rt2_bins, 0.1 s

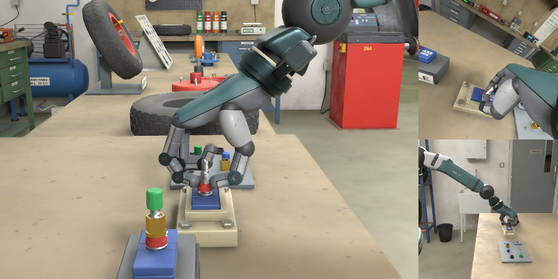R 624 -147 41, 13 20 -97, 82 -57 0, 4, tips 17 32 107, 18 58 108, 6 43 72. Camera 787 335 240, -32 -91 -26, -94 34 -1

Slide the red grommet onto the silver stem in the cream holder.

0 128 128 128 128 128 128 246 128 128 128 128 128 128 128 128 128
